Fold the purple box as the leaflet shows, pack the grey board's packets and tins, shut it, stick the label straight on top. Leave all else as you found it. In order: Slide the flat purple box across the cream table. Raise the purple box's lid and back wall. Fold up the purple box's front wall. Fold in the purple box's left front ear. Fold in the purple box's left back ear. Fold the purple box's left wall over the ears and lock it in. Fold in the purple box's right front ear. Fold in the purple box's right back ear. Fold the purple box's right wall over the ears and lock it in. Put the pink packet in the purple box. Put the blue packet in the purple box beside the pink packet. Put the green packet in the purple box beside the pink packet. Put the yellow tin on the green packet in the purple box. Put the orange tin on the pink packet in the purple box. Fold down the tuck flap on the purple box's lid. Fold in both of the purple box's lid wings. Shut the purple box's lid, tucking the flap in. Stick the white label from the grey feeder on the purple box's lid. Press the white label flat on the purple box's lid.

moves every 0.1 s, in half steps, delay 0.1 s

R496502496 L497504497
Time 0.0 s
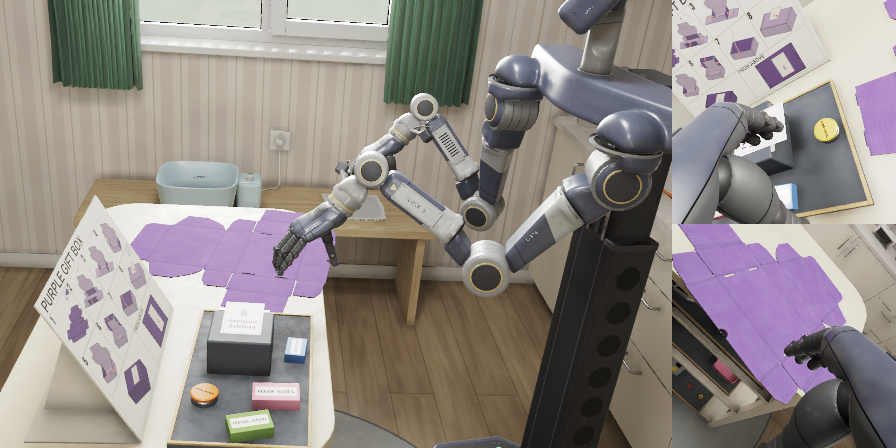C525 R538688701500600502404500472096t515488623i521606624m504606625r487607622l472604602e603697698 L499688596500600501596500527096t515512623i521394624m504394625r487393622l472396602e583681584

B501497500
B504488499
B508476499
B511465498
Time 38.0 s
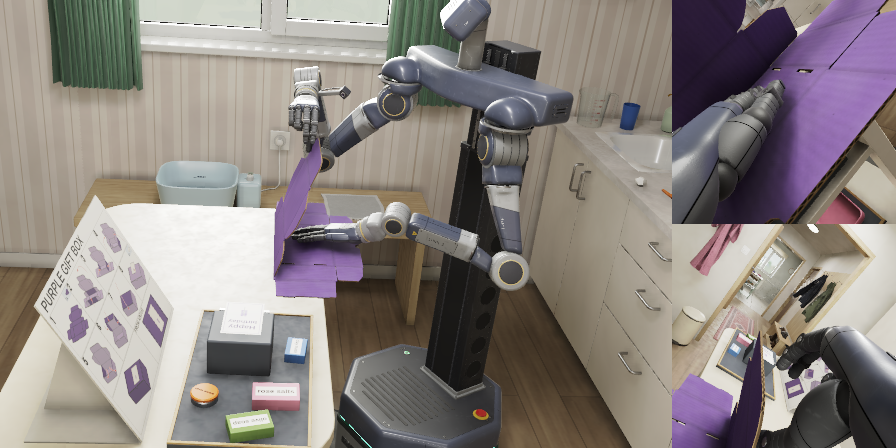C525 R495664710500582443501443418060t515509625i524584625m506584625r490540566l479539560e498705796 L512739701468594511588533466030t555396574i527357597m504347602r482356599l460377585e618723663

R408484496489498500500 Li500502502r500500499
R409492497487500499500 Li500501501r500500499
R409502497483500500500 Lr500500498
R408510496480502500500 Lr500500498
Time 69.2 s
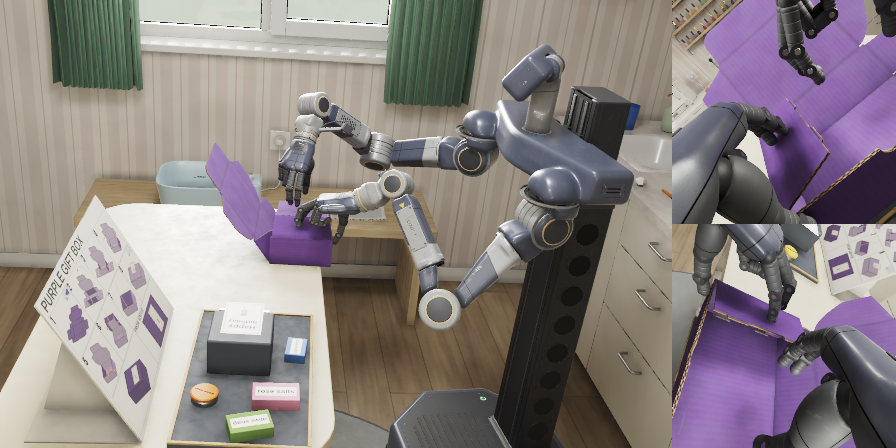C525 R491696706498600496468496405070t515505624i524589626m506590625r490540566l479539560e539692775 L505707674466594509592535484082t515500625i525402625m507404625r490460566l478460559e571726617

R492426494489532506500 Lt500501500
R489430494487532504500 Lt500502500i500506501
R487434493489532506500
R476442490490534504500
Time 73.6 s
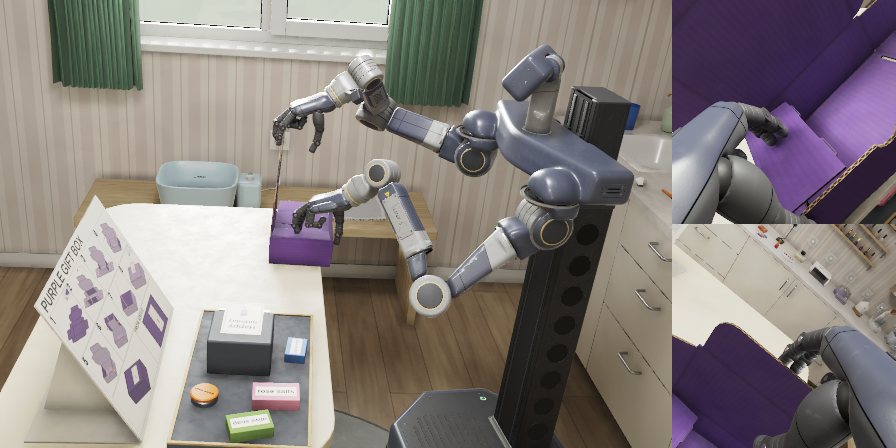C525 R488660695476597496404476484070t515505624i524589626m506590625r490540566l479539560e534659765 L504709675484599503596516478084t515502625i524404625m506403625r490460566l478460559e564720619

R549504524499478501500e524506555
R527518530499468504500
R508524531499466504500
R499522530497466503500 Lm501502501
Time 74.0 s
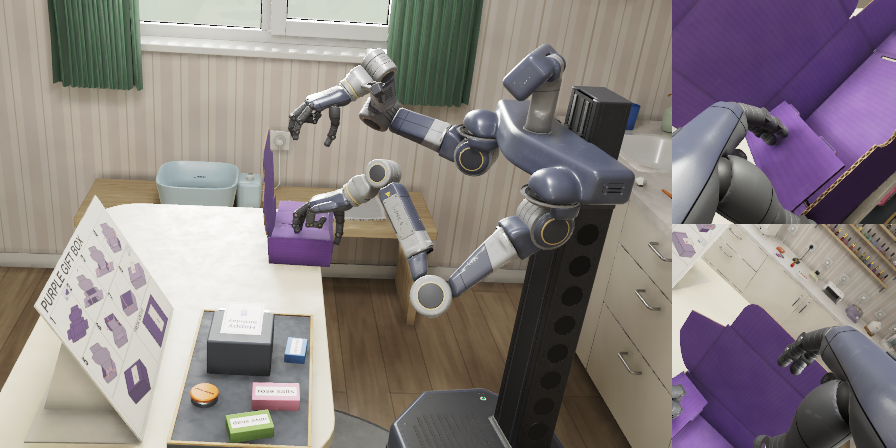C525 R497657699475596491409473469070t515505624i524589626m506590625r490540566l479539560e537663774 L504709674484599503596517478084t515502625i524404625m506403625r490460566l478460559e565720619

R497522525499464501500 Lt499499500
R496526524499464501500
R494530520500466500500 Lt499499499
R492532514501466499500 Lm501502500
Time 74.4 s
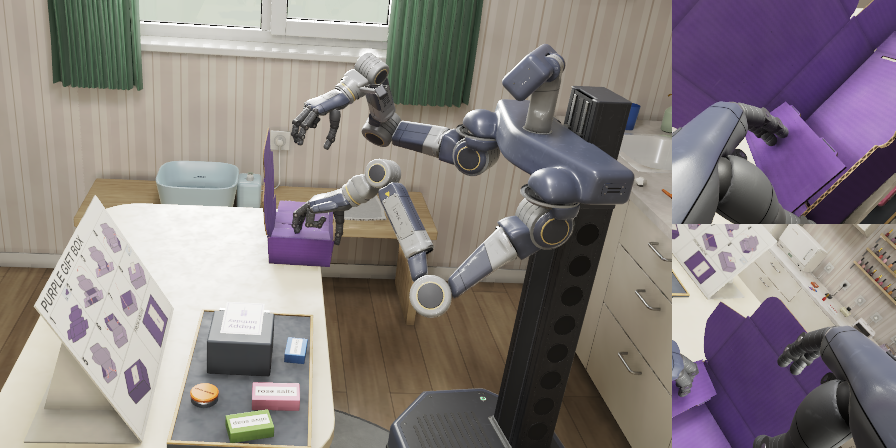C525 R498662705476596484421471446070t515505624i524589626m506590625r490540566l479539560e541677781 L504709674484599503596517478085t515503624i524404625m506403626r490460566l478460559e565720619

R489536508504466499500
R484540504507466496500 Lt500499500
R484544501508466494500e508512508
R484544499508466494500 Lt500499501
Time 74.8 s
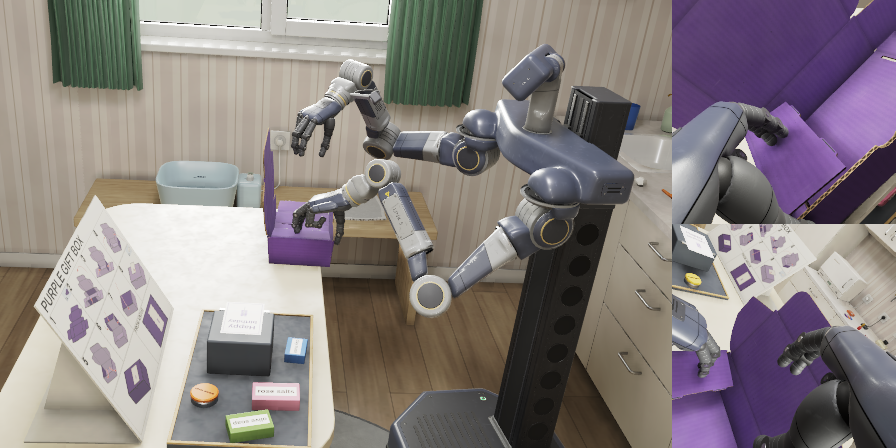C525 R497670708483597481437474426070t515505624i524589626m506590625r490540566l479539560e542686782 L504709675484599503596517478084t515503624i524404625m507404625r490460566l478460559e565720619

R484544499507466493500
R484544499507466493500
R484544499507466496500
R486546497508468494500t500505500i500497500m500496500 Lm500501500
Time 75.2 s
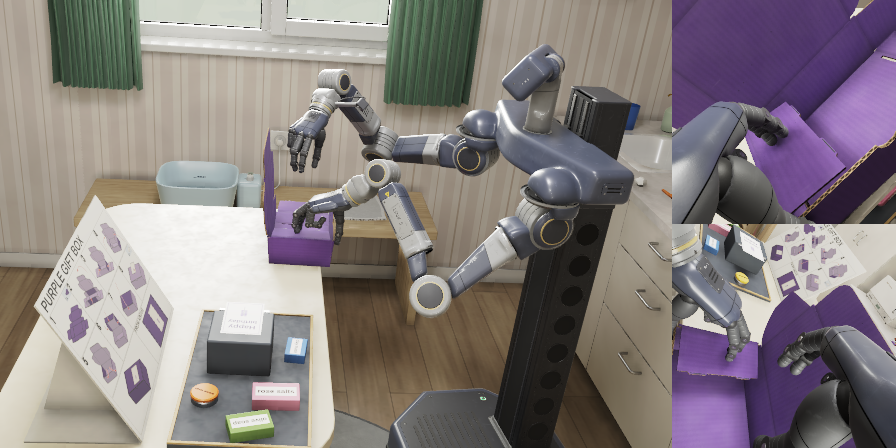C525 R494680709492598483458482411070t515505624i524589626m506590625r490540566l479539560e541690779 L504709675484599503596517478085t515503624i524404625m507404625r490460566l478460559e565720619

R487554496510480496500t500506500i500490500m500490500
R489562492511490497500t500506500i500495500m500495500
R490566490511494497500t500505500i500496500m500495500e514522511
R490568490511496497500t500505500m500498500e516518516 Lm500502500
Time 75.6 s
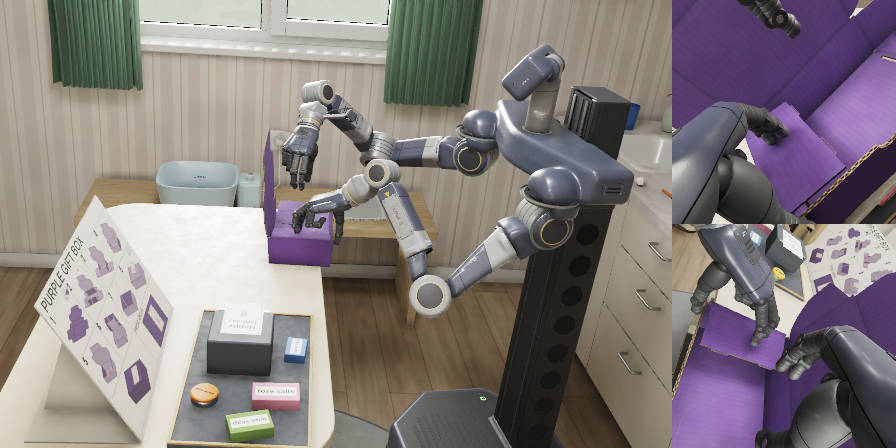C525 R493691708497599490473490404057t515510624i524582626m506582625r490540566l479539560e540693775 L504709675484599503596516478085t515503624i524404625m507403625r490460566l478460559e565720619

R492568492510496499500t501517499i499492499m500492499r500500498l500500498 Lt500498501
R493566493508496497500t500505500i500497500m500498500r500500499l501500500 Lm499502500
R493566493506496497500t500497500 Lt500498500
R493568493504498499500r500500501l500500501 Lt500499500
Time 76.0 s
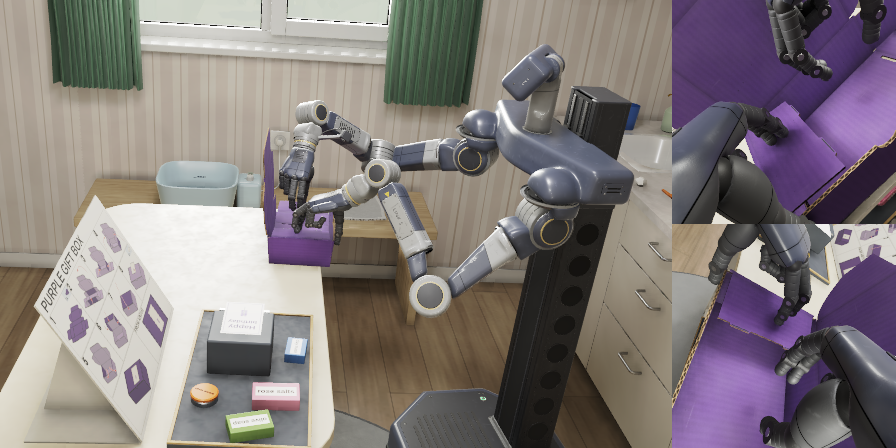C525 R492704707499600497476497403042t516521624i523577625m506577625r490540565l478539559e541698775 L504709675484599503596516478085t515503625i524404625m507403625r490460566l478460559e565720619

R493568496503498500500i500501500 Lt500495501i500503501m500504501r500500499
R494564497 Lt500490502i500505501m500507501r500500497l500500497
R496546499 Ll501500497
R497528497e520512520 Lt500489501i500504500m500508500r500500497
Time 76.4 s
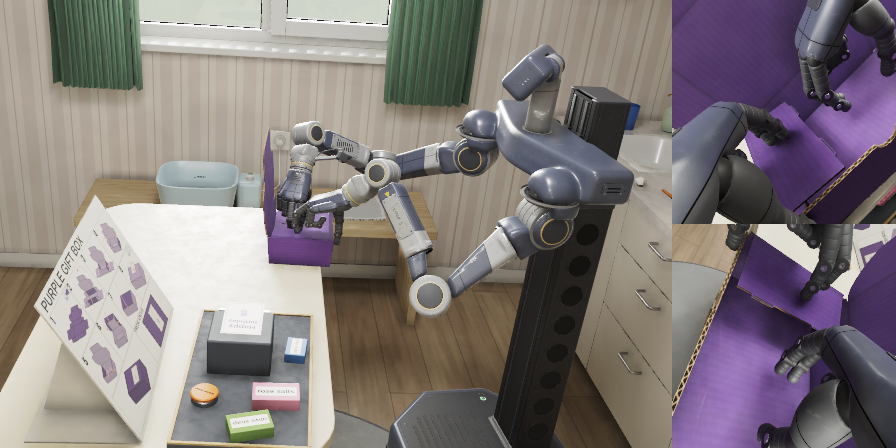C525 R492719707500600500478500402049t515515624i523579626m506579625r490540566l479539560e544706774 L504709675484599503596516477083t515502625i524405626m506403625r490460565l478460559e565720619

R496522499 Lt501489500i500504500m500508500r500500497l501499498
R496522499 Lt501491500l500500498
R496526499 L496506499501500499500t501495500i500501500m500505500r500500497l500500498
R494532497t500500501 Lt500499500m500504500l500500498
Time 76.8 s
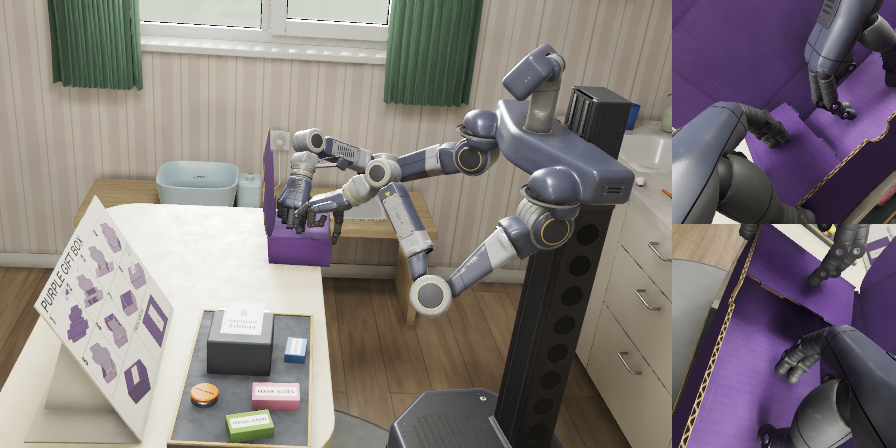C525 R492724707499600499478499402050t515514624i523579625m506579625r490540566l478539560e545707774 L505709675484599503596516477069t515493626i524411626m506408625r490460561l479460555e565720619

R496534499i501501500 Lt500501499i500498499m500502500r500499498l500499498
R494534500 Lt500503499
Ri501502500 Lr499498500l500499500
Lm500502500r499499502l500500502
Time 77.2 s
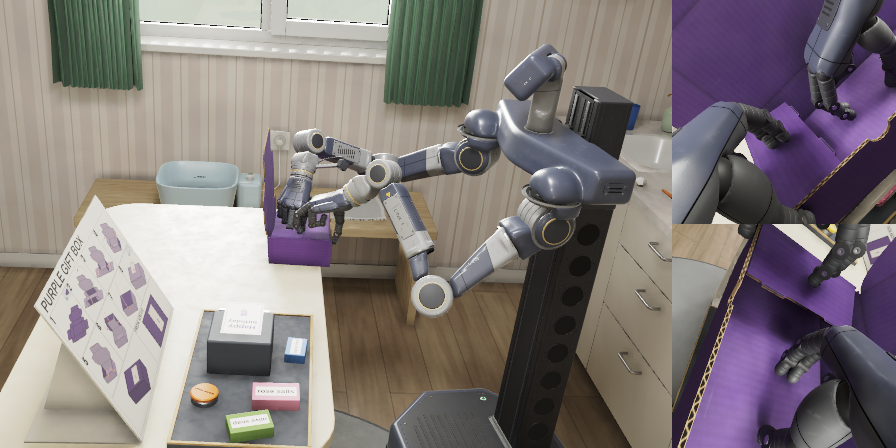C525 R492724706499600500478500403050t515513624i523578625m506579625r490540566l478539560e545707774 L505709675484599504596517477071t515496625i524410626m507409625r491459558l479459553e565720619

Rt500502501 Lr500500503l500501503
Rm501501501 L493506499500502497500t500500499r500501503
Ri501503501 L494508497500516500500r500501503l501501502
L497508494499530501500l501501502
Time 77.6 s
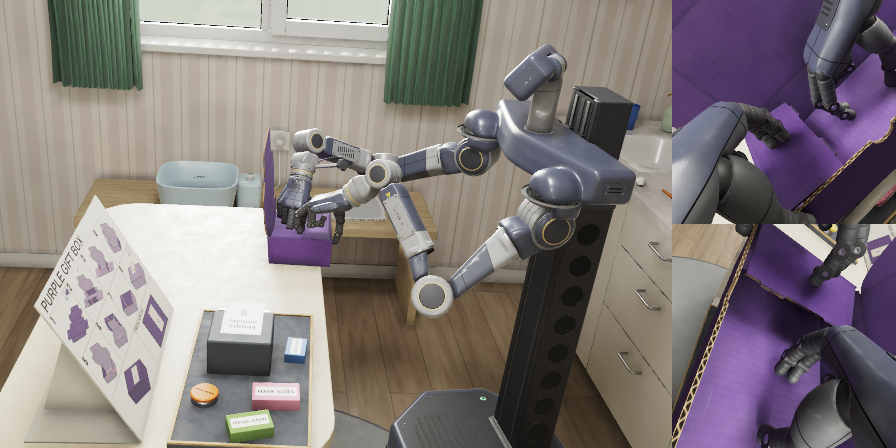C525 R492724706499600501478500403050t515514624i524578625m506579625r490540566l478539560e544707774 L505709674484599504596517477074t515498625i524410625m507409625r490459561l478460555e565720619

L500508494500536503500t499500500
L497508494500536503500r500500501l500500501
Rt500502500i500503500 L493508490501536501500r500500501l500500501
L489506489503538500500m500501500
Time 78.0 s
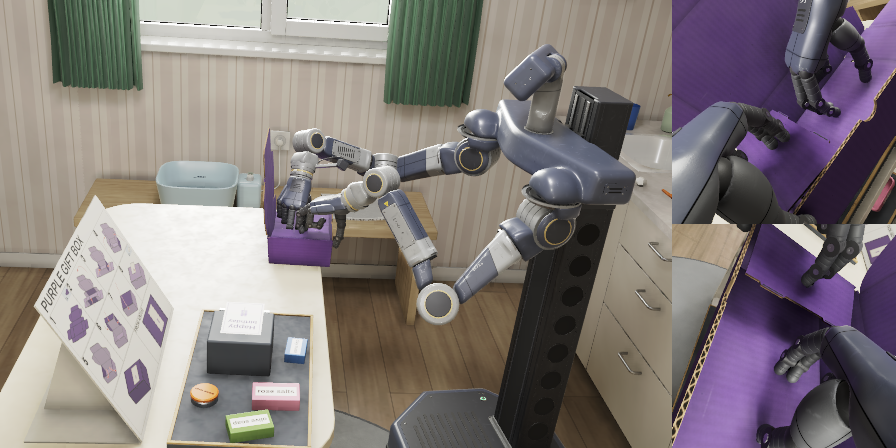C525 R492724706499600500478500403050t515514625i524578626m507579625r490540566l478539560e545707774 L505710673482598507587519454075t516499624i524410625m506409625r490460563l479461557e568722615

Ri500504500m500501500 L484506490503538500500r500500501
Rm500502500 L482506490503536500500
Rt499503500 L479508490504536496500t500503501i500495500m500494501
L477506489506536494500t500504500i500494500m500493501r500500502l500500502
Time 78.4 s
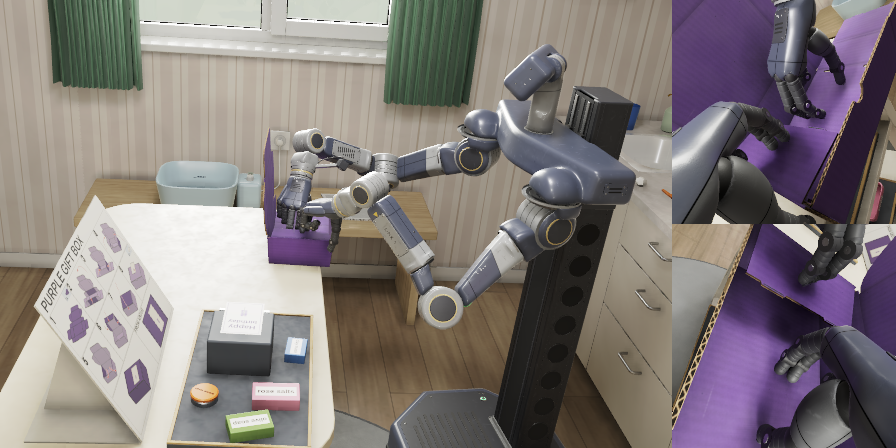C525 R492724706499600500478500403050t515514624i524579625m507579625r490540566l478539560e545707774 L504710672484598513573521435074t515499624i524410625m506410625r490460564l479461558e569722612

L476506490506536494500t500503500m500493501
Rm500501501 L475506492506536494500m500496500r500500501l500500501
Rt499502501 L473506493504534493500
L473506496504534496500
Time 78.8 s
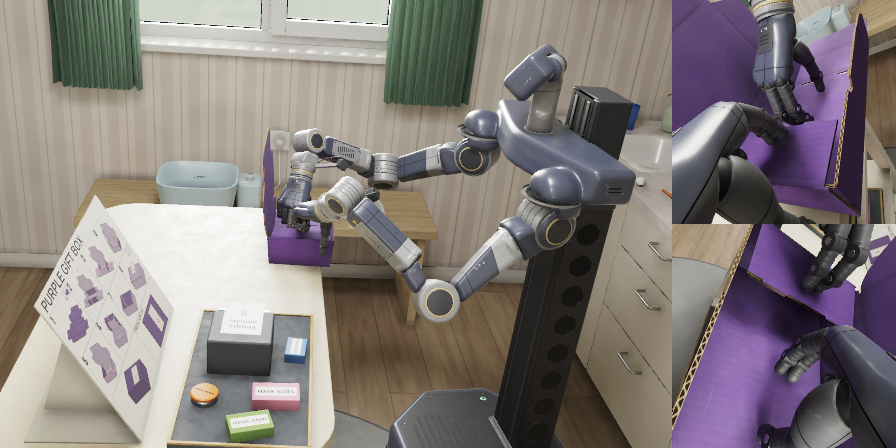C525 R492724707499600500478500403050t515514624i524579625m506580625r490540566l478539560e545707774 L501711670492598520553522418084t515502624i524404625m507403626r490460566l478461560e565717612

L476506496503536500500
L477506497501536504500m499501500
Rt499503500 L477506497500534506500
Ri499502500 L477506497500532506500t500497500i500503500m500504500
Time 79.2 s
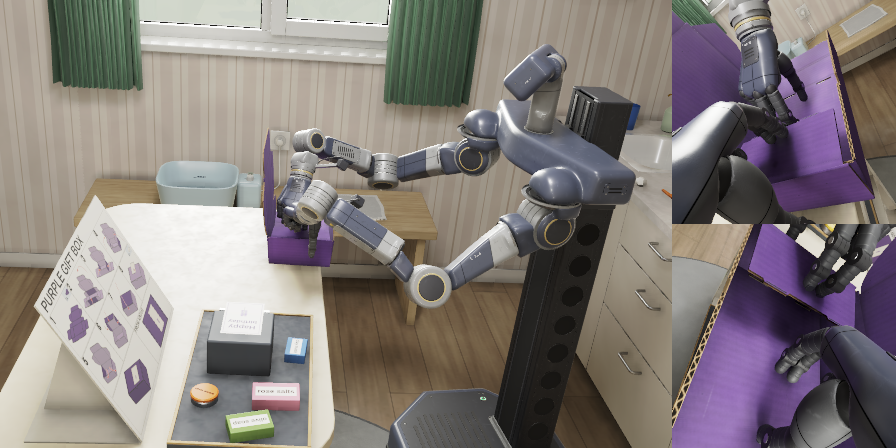C525 R492724706499600501478500403051t515514625i524580625m506579625r490540566l478539560e544707774 L498711669499597524529524407085t515503624i524404625m506401625r490460566l478461560e559709614

L483506500501522504500t500495500i500502500m500502500
L489506503501510501500t501485501i500507501m500507500r500500497l501500498
Ri500501500 L492508506501504501500t501472499i499514501m500514500l501500497
Rm500502501 L492508506500504500500t501470497i499516500m500517499r500500497
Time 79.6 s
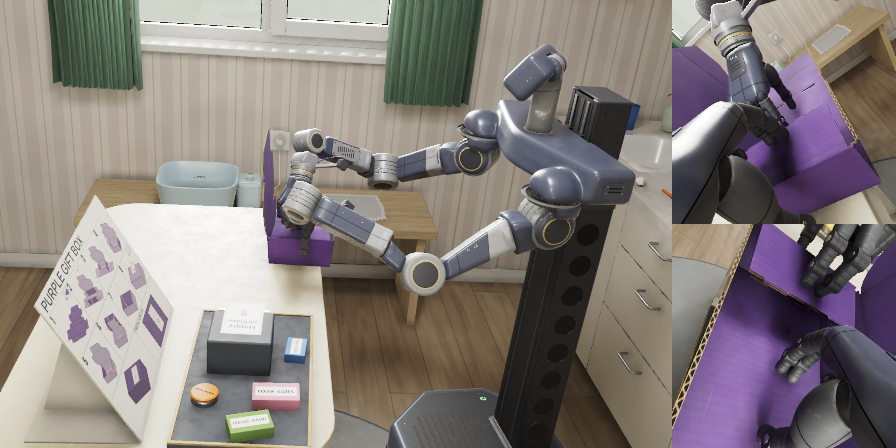C525 R492724706499600500478500403051t515514624i523581625m506579625r490540566l478539560e545707774 L496711669500597526508525404076t515496625i523407626m506404625r490460565l479461559e556704616

Ri500500501 L490508504500504500500t501474494i499518498m500518497r500500497l501500497
Rt499504501 L490508504t499517500i501497499m501500500r500500502l500500502
Rt499504500 L492506508503504500500t499523500i501492499m501494501r500500502l500500502e510514487
Ri501500500 L492508508503504500500t499519501i502495500m501497502r500499503
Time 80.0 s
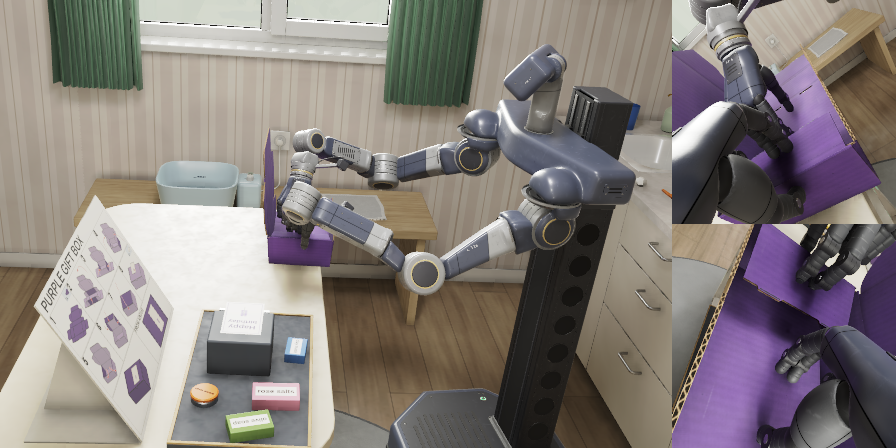C525 R492724706499600500478500403051t515513625i523580626m506579625r490540566l478539560e545707774 L496711670500597526506526404039t516476623i523422625m506421624r490460563l479461556e556704617

Rm500502500 L492508506501504501500t500505500i501500500m500499501r500500502l500500502
L492508506t500495501i500504501m500503501
Rt499505500 L492508506501504499500t500494500i499503500m500503500l500500501
Ri501499499 L490508504501504499500t500494500i499503500
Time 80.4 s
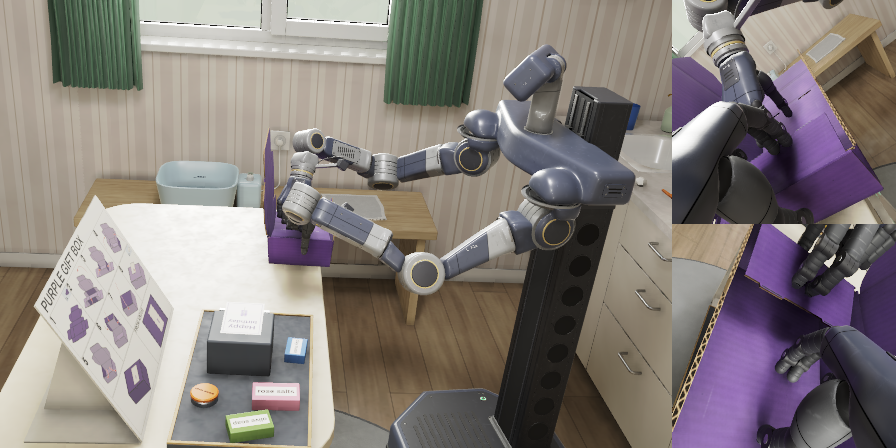C525 R492724706499600500478500403052t515514624i524581626m506580625r490540566l478539560e545707774 L497712672499596528503528404060t515492624i524417625m507416625r490460566l479461560e556704617

Lt501489499i499506499m500506499r500500498l500500498
Ri500498500 Lt500495500i500503500m500503500r500500497
Lt500494500i500504500m500505500r500500497l501500497
Rm500501501 Lt500493499m500505499r500500497
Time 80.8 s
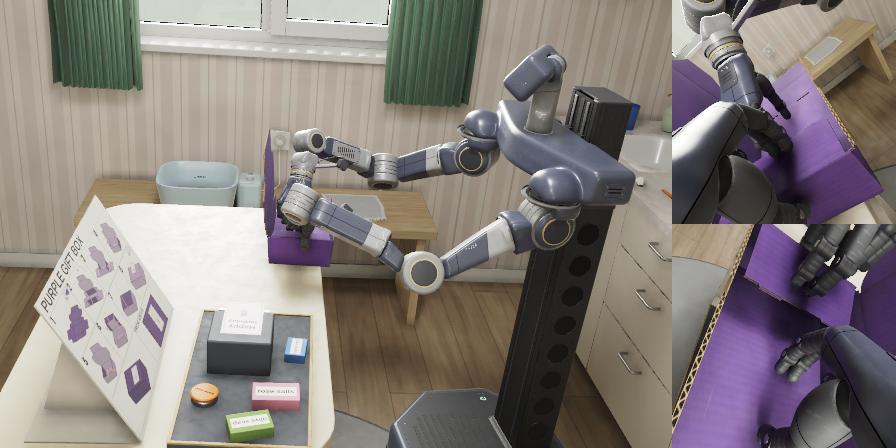C525 R492724706499600501478500403051t515514624i524579625m506580625r490540566l478539560e544707774 L497712673500596528501528404050t515486624i523422625m506420625r490460564l479461558e556704617

Li500503500r500500497l501499497
Lt500495500
Rt500506500i499500500 Lt500496500i500501500m500502500r500499498
Rm501501501 Lt500498500m500501501l500499500
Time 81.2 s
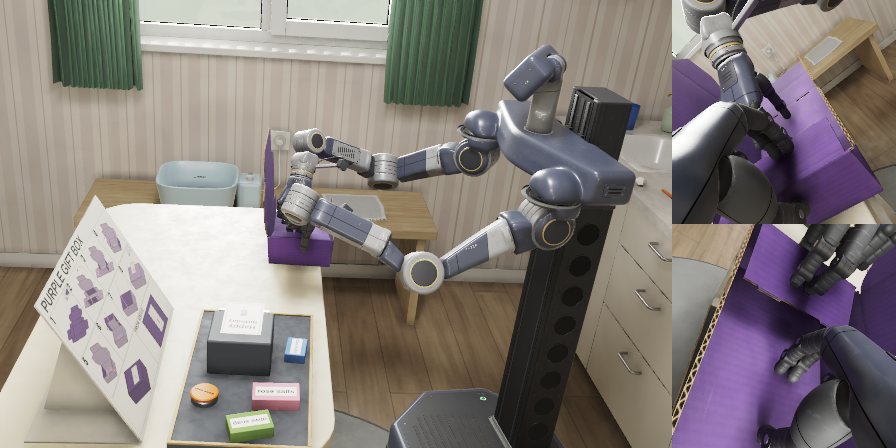C525 R492724706499600500478500403051t515514624i524579625m506580625r490540566l478539560e545707774 L497712673500596528501528404047t515485624i523424625m507422625r490460560l479460555e556704617

Li500499500r500499501l500500501
L490506501t500499500
Lm500499500r500500501
Rm500500501 L490510501493500499500t500499500i500501500m500499500
L490512501486500500500t500497500m500501500r500501505l500501504
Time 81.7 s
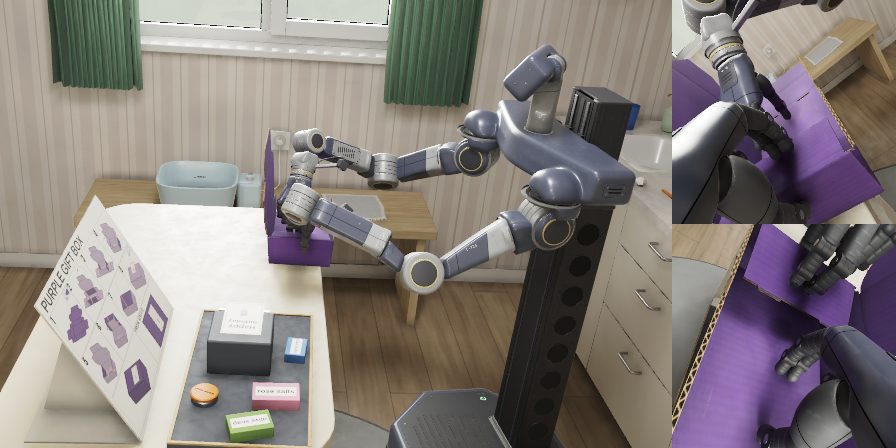C525 R492724706499600500478500403051t515514624i524579625m506580625r490540566l478539560e545707774 L497712673500596528501528404049t515486624i523423625m507422625r490459561l479460556e556704617

L490514501482500499500t501491499i500503499m500505499r500501503l500501503
L489514500482500499500r499500501l500500501
Rt500507501 L489516500482502499500i500503500r499499498l500499498
L489514500484502499500m499505499
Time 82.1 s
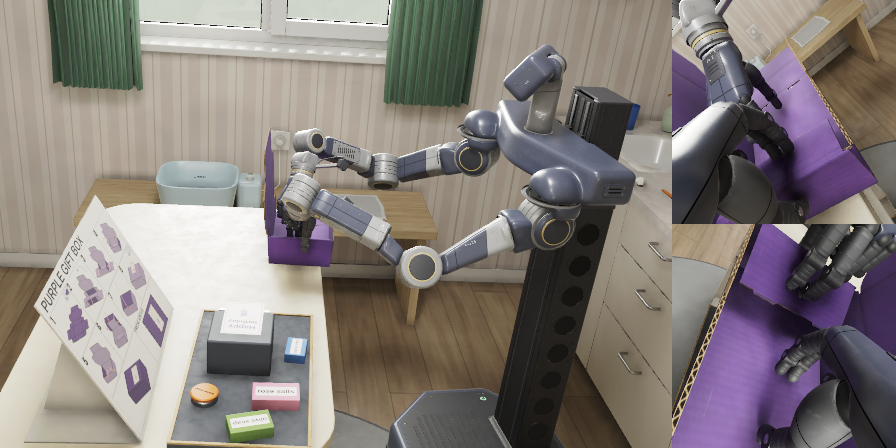C525 R492724706499600500478500403051t515514624i523579625m506580625r490540566l478539560e545707774 L497714672500599515501515401044t515483624i523425625m507423625r490460564l479461558e555702618

L489514500487500499500r500500499
L490512499490500499500t500495500i500503500m500504500
Rt500507499 L489512497493500499500t500495500
L489512497494500500500t500495500i500503500m500504500
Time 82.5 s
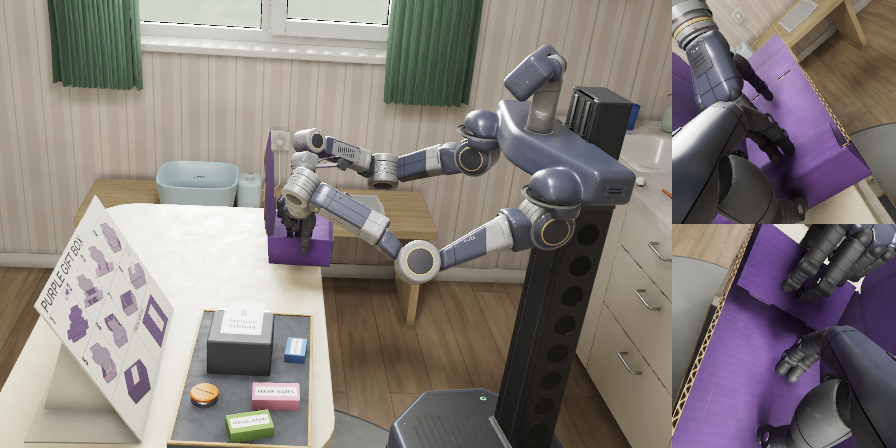C525 R492724706499600501478501403050t515514625i523579625m506580626r490540566l478539560e544707774 L497715672500600506501506400039t515480624i523427625m506426625r490459563l478460557e554699619

Rm501499500 L490512496494500500500t500495500i500504500m500504500
Ri501500500 L490512496496500499500m500504499
L490510496496500499500t500495499i500504499m500505499
L490506496t500495499i500505499
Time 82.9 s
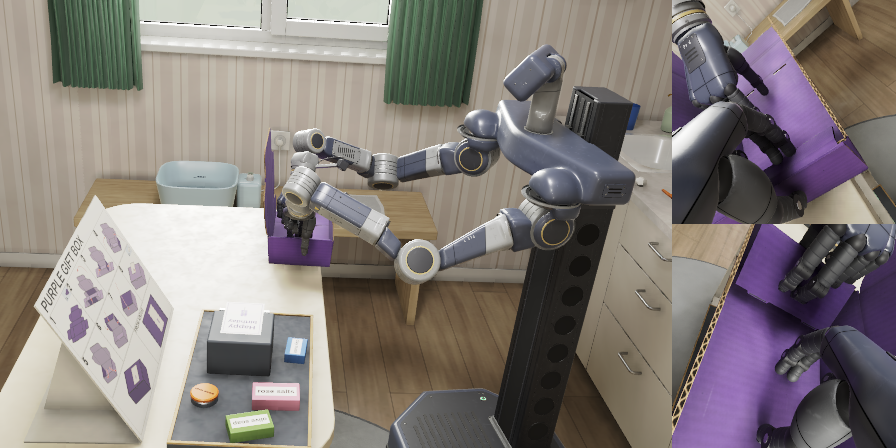C525 R492724707499600500478500403051t515514624i524579625m507580625r490540566l478539560e545707774 L497716671500600503501503400033t515477624i524429625m506429625r490459563l478460557e553699619

L490506496497500500500
Rt499507500m500499501 L489506494t500495499m500504499
Rm499498501 L489504494499500499500i499504499
L489504494499500499500i499505499
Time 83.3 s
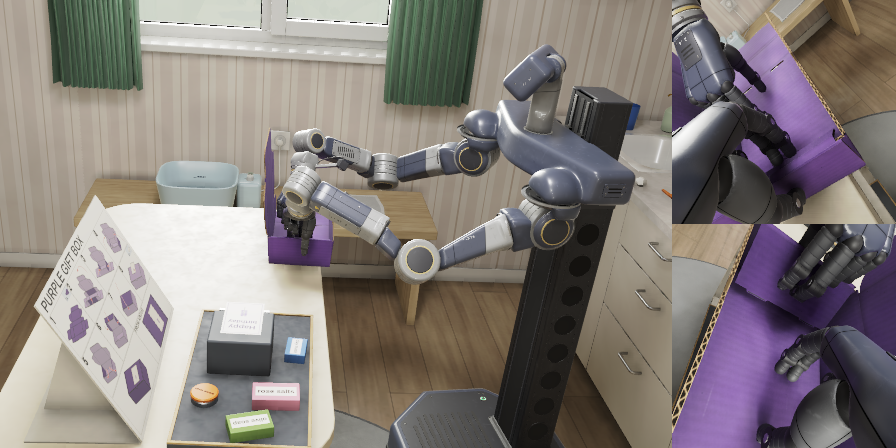C525 R491724707499600500478500403051t516514624i524579625m507580625r490540566l478539560e545707774 L497717670500600501501501400029t515475624i524431625m506430625r490459563l478460557e553699619

L490504496m500504500
L490504496
Rt499507499 L490504496t499498500m500504499
L489504494t499497500i500504500
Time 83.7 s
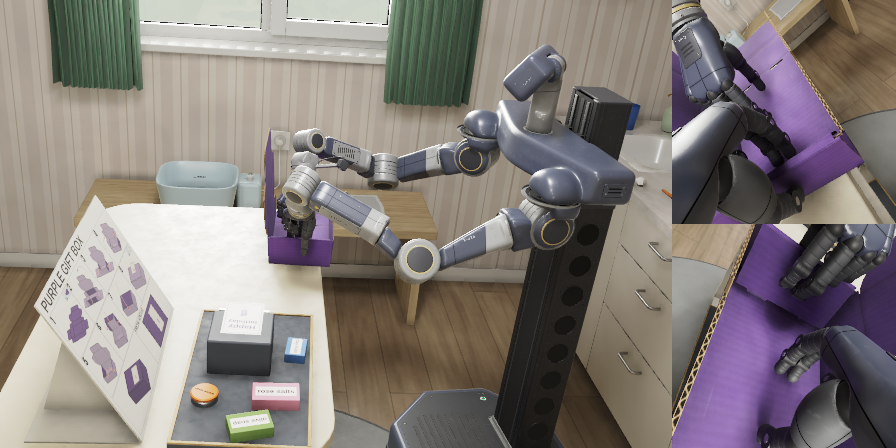C525 R492724706499600500478500402051t515514624i524579625m506580625r490540566l478539560e545707774 L497717670500600500501500400025t515472623i523432625m506432625r490459563l478460557e553699619

L489504494i500505500m500504499
Rt499508500 L490504493m500504499
Ri499500500 L490502493506500500500t500497500i499506499m500505499
L490500493510500499500t501494499i499505499r500500499
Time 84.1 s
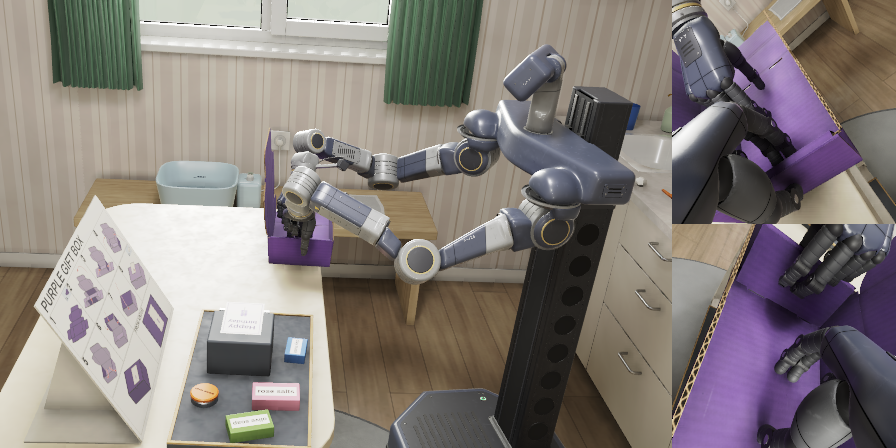C525 R492724706499600500478499402051t515514624i524579625m506580625r490540566l478539560e545708774 L497717669500600500501500400022t514470623i524433625m507433625r490459563l478460557e553699619

Rt499508500m500498500 L490500493511500500500t501493499i499505499m500505499
L490502493511500500500t501493498i500506498m499506498l501500499
Lt501493498i500507498m499507498
Ri501500500 L489502497t501492498i499508498m499508498
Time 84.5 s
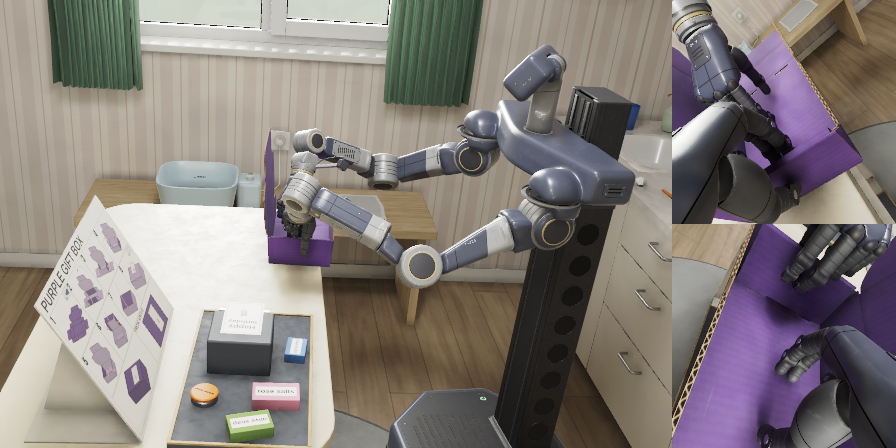C525 R492724706499600500478500402051t515514624i523579625m506580625r490540566l478539560e545708774 L497716668500600508501508400016t515466623i524436625m506436625r490459562l479460556e555701617

Rt499509500 Lt501491497r500499499
Lt501489497i499508498m500508497l500500499
Rm500497500 Lt501487496i499509498m500509497
Lt501486496r500500499
Lt501489497i499507498m500507497
L489504500499500499500t500496499i500502499m500502499
Ri500500501 L489504503494500500500t500501500i500499500m500499500r500500501
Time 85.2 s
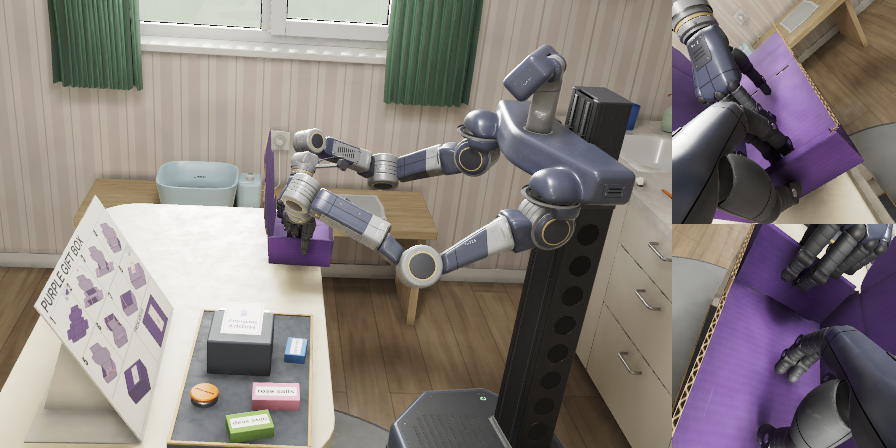C525 R492724706499600500478500403051t515514624i524579625m506580625r490540566l478539560e545707774 L497716668500600508501508400014t515466623i524437625m506437625r490459561l479460555e555701617

L489506506493500499500t500502500i500498500m500498500
Rt499509500 L490506507493500499500t500502500i500498500m500498500
Rm500501500 L490508507493500499500
L489508506493500499500t501494499i499504499m500503499r500501505l500501504
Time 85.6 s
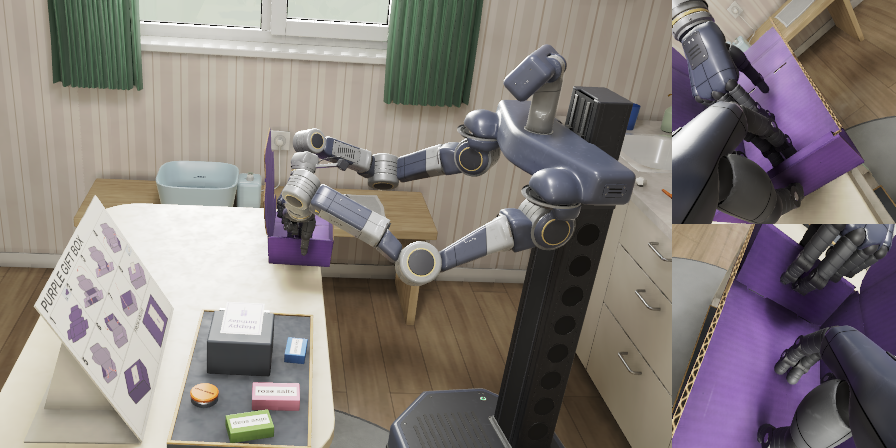C525 R492724707499600500478500403049t515514624i524579626m506577625r490540566l478539560e545707774 L497716669500600504501504400021t515470624i524434625m507434625r490459561l479460555e554699618

Rm500502500 L490508501t502478493i498511497m499511496r500501502l500500503
L490508499t504465485i498518494m499517493r500499499l500499499
L490506499500502500500t505461481i498518493m499517492r500500497l501499497
Ri500500499 Li498516494r500500497
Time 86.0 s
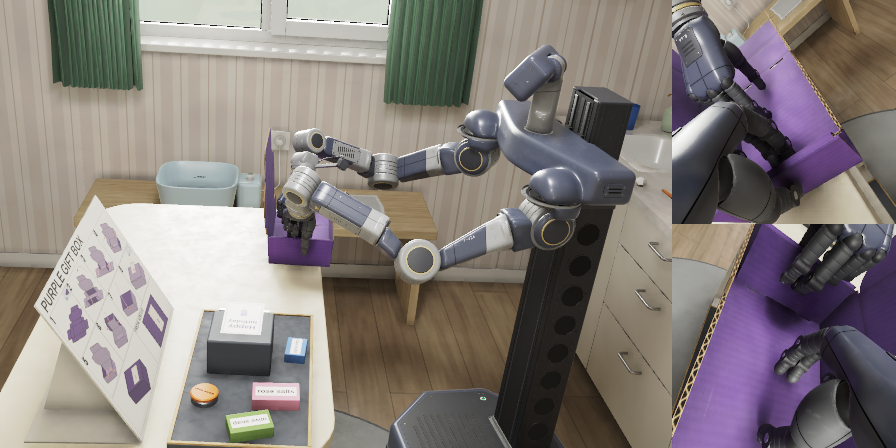C525 R492724706500600500478500403050t515514625i524579626m506579625r490540566l478539560e545707774 L497716669500600500502500400014t515468623i523438624m506438624r490459563l478460557e553699619

L490506499t505464482r500500497l501499498
L490504499l500500498
L490504499504500499500i497516494r500499497l500500498
L490502499510500499500
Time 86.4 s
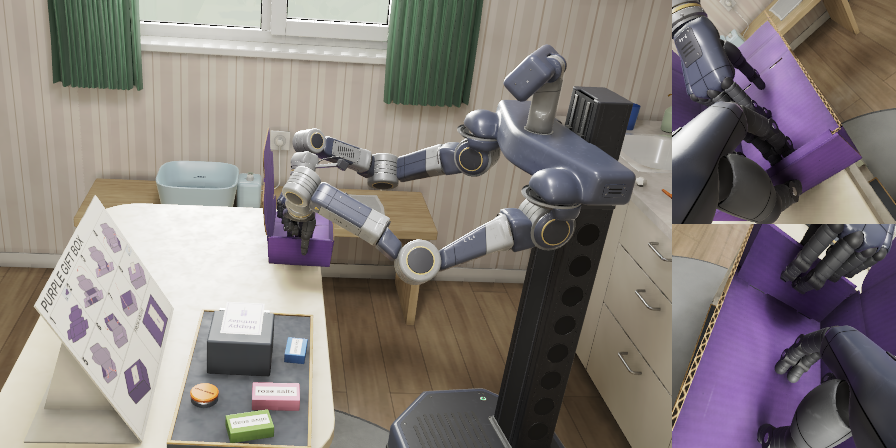C525 R492724706500600501478501403050t515514625i524579625m506579625r490540566l478539560e544707774 L497716669500600500501500400012t515466623i524439624m507438624r490459560l479459554e554699618

L489500497511500500500r500499498l500499498
Ri499500501 L490500499511500500500
L490498501
Rt500509499m500501501 Lt505469483i498515494m499513494r499499499
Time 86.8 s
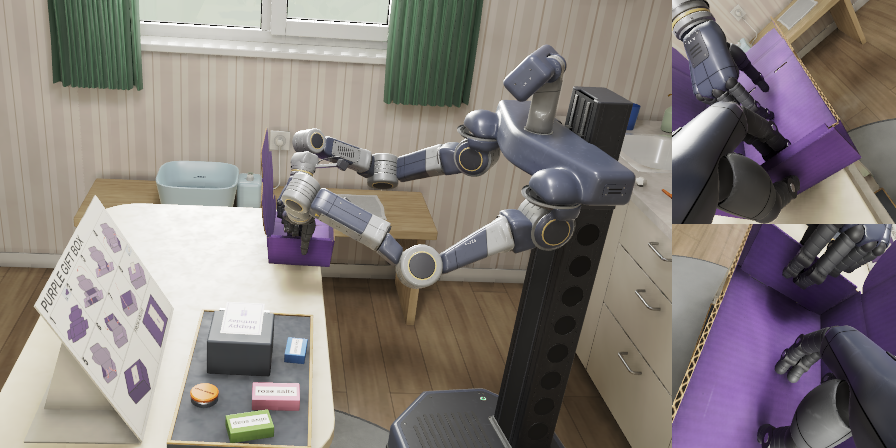C525 R492724706500600501478501403050t515514625i524579625m506579625r490540566l478539560e544707774 L497717668500600508502508400004t515461622i522443623m506442622r490458557l478459552e555701617

Rt500509499
Ri500501500
hold
hold
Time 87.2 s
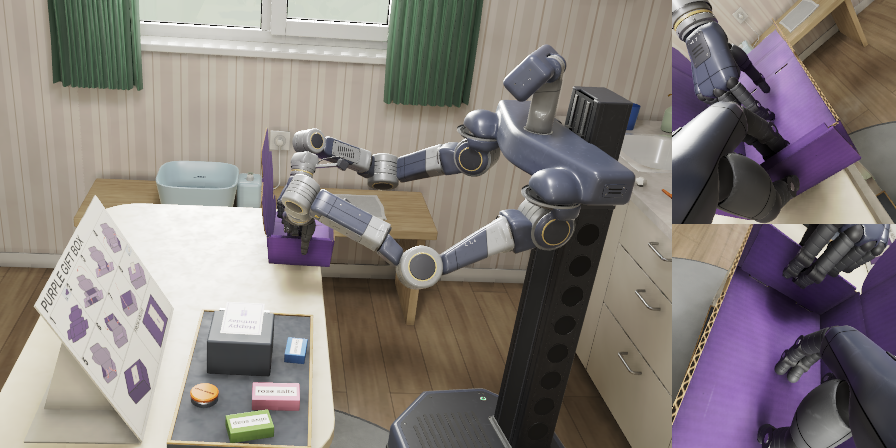C525 R492724706500600500478500402050t515514624i524579625m506579625r490540566l478539560e545707774 L497716668500600508502508400004t515461622i522443624m507443623r490457556l478459551e555701617

L489498503497502500500t502483493i500507497m499507497
L489498503492502500500t500501500i500501500m500501500
L490498501489500500500i500499500m500499500
L490500501490500499500
Rm501500500 L490510499
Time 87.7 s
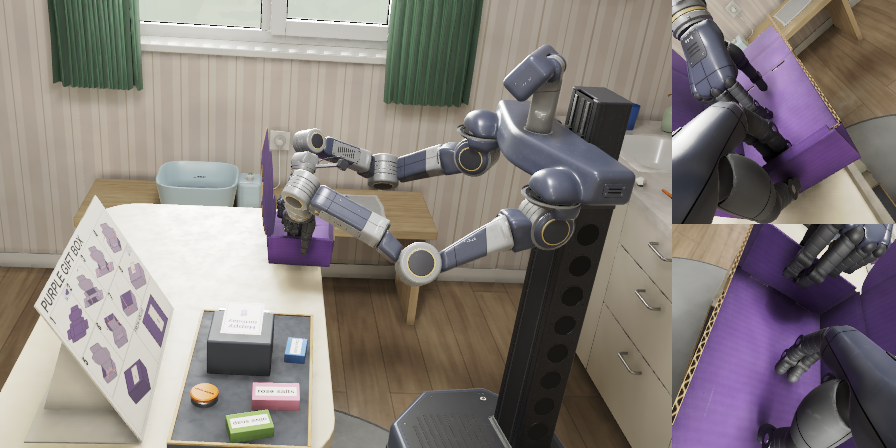C525 R492724707499600500478500402050t515515624i524580625m506580625r490540566l478539560e545707774 L497716668500600503501503400007t515464623i522442624m507442624r490457556l478459551e554699618

Rm501499500 L490518499497500500500
L490522499
Rt500508500 L490522499t500501501i501497501m499498501r500502509l501502508
Rm500499501 L489524497t501497500i501499501m499500501r500502507l501502506
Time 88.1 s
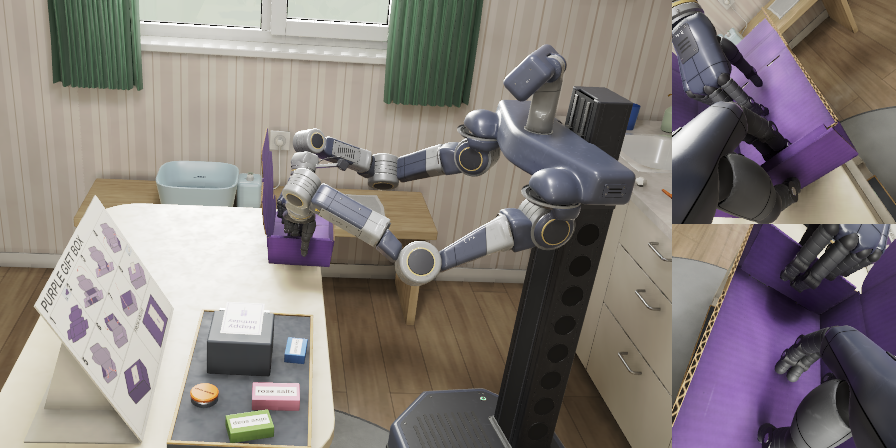C525 R492724707499600500478500403050t515515624i524580625m507580625r490540566l478539560e545707774 L497718668499600500501500400008t515464622i522441624m507441623r490457556l478459551e554700618

L489530497t501495499i501500500r500500503l500500502
L489532497t500503501i501499500m500498501r500500505l500500502
Rt501508500 Lt500505502r500500506l500501503
Ri500499500m499499500 Lr500500507
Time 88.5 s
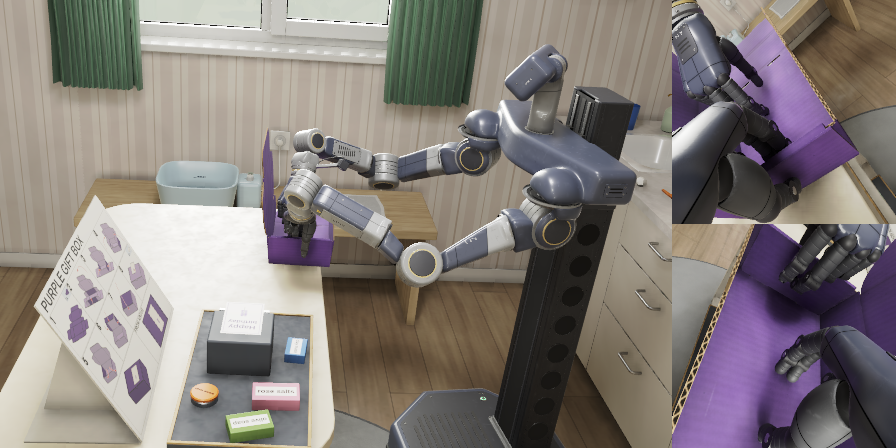C525 R492724707499600500478500403050t514515624i523580625m507579625r490540566l478539560e545707774 L497718668497600500501500400010t515465623i524440625m506440624r490458558l478460556e554700618

Lr500500508
Rt501507500 Lt500499500i500500501r500500509
Lr500500510
Rt502507500 Lt500503499i500496500m500496500r500499510
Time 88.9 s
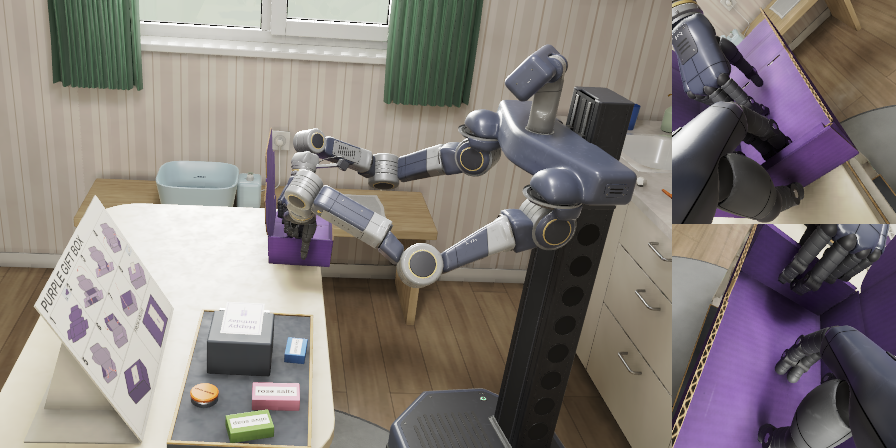C525 R492724707499600500478500403050t514515624i523579625m506579625r490540566l478539560e545707774 L497718668497600501501501400016t515469625i524438625m506438625r490460560l478461559e554701618

L490520499t500512499i500488499m500488500r500499511
Ri501500501m500500501 L490510499t500517500i500483500m500483500r500499510
L489500500r499499510
L489486500
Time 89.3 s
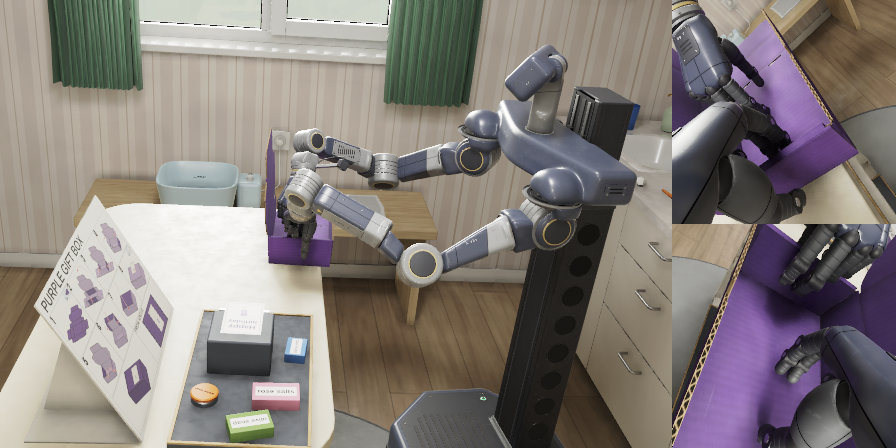C525 R492724706499600500478500402050t514514624i523579625m506579625r490540566l478539560e544707774 L497717667497600500501500400030t515475624i524430625m506430625r491461565l478461559e554700618

Rm500501500 L489454503500498494500r499498504e494474492
R497534500m500502500 L486424511500494497500r500499499e489456494
R494524503500504497500i500501500 L479436535501484499500r500500496
R492512506500506497500 L469466559501474499500
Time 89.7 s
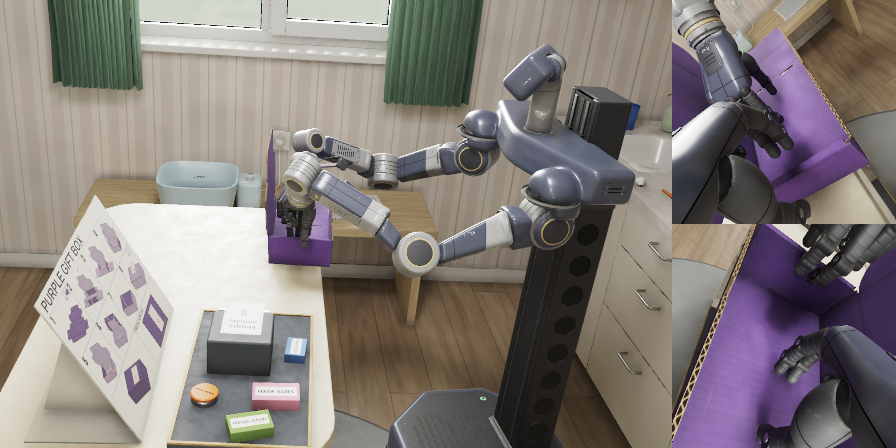C525 R492724707499600500478500402050t515514624i524579626m506579625r490540566l478539560e545707774 L496706668500600500503500400050t515486625i524421626m506420625r490459573l478461559e552693619

R489498506500506500500i500500499 L465488569500468500500r500500497
R490484504500506500500t500507499i499495499m500496500 L467502566500468500500r500500498
R496462501t499501500i499495500m500495500 L479526541500480500500r500500498
R499446499t499499500i499500500m500499500 L492552511r500500498
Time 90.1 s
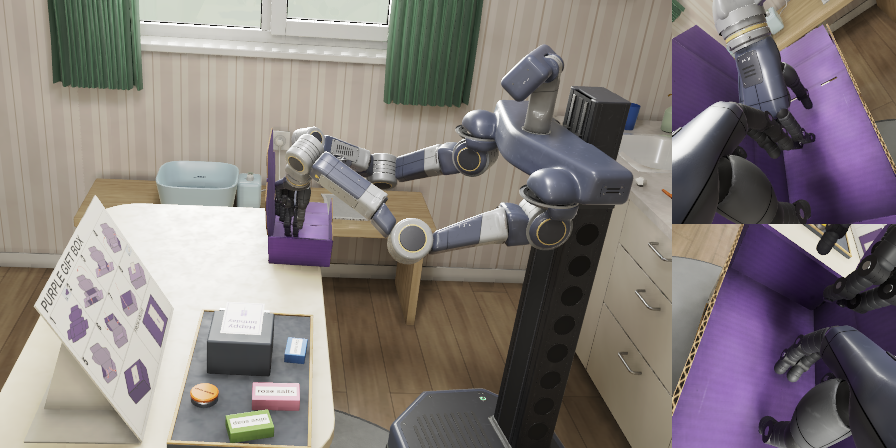C525 R490723708500600500474500403044t516521624i524579625m506580626r490540566l478539560e544707774 L491702681500600500523500403050t515486625i524421626m506420625r490459569l478461559e550689626

R497442497t500511497i499494499m500494498r500500499l500500499e496466518 L494564497
R497442494499500501500t499498500i500498500m500499500r499500500l501500500e497466520 L494568500r500501498
R508440494493504504500m500504501e507478524 L497572506m501494501
R520446503490508504500m500508502e518492533 L497568506
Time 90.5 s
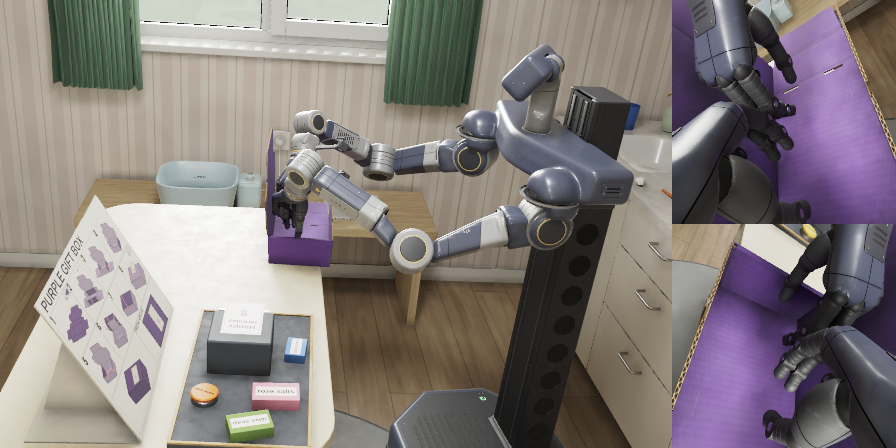C525 R491710709500600500473500404029t515527623i523573625m506568624r490540566l479539559e542700775 L490714683500600501530501405049t515486625i524421626m505423625r490459567l478461559e552697625

R531462511487510504500m500503500 L496546499
R537474511486510506500m500501500r501500500 L494530497m500501500
R538486510484512507500m500499500 L493524499
R538494510484512507500 L493524499
